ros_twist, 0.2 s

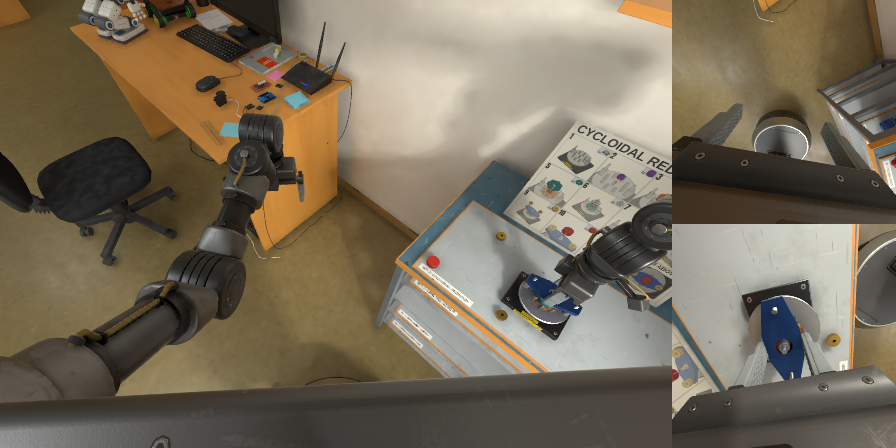R 353 -522 93, 0 1 -100, -68 73 1, 48. L 621 121 148, 0 0 -100, 0 -100 0, 110. Base. Camera 121 -4 769, 55 -3 -83, -5 -100 0

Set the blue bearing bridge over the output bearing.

right_twist: {linear: {x: 0.000, y: 0.003, z: -0.011}, angular: {x: 0.00, y: -0.03, z: 0.00}}
right_gripper: {position: 0.063}
left_twist: {linear: {x: 0.000, y: 0.000, z: 0.000}, angular: {x: 0.00, y: 0.00, z: 0.00}}
left_gripper: {position: 0.110}
cmd_vel: {linear: {x: 0.000, y: 0.000}, angular: {z: 0.00}}
